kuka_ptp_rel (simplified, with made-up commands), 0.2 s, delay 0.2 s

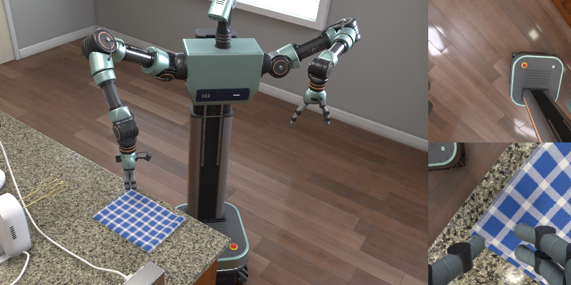R joints -35 130 115 -68 40 -150, 431 -396 981, 4 3 -100, 100 -4 4, 28, tips 0 -23 145, 12 22 146, -12 22 146. L joints 12 116 140 -64 78 -46, 314 326 1148, 0 0 -100, 0 -100 0, 126, tips 0 75 145, 12 -74 147, -12 -74 147. Torso joints 739. Camera 1742 -362 2061, -81 17 -56, 17 98 6

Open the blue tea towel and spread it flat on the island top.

R: PTP_REL {A1 -0.07, A2 0.11, A3 -0.05, A4 0.13, A5 -0.07, A6 -0.06}
R: GRIP(28.6)
L: PTP_REL {A1 -0.08, A2 0.07, A3 -0.05, A4 0.01, A5 -0.07, A6 -0.06}
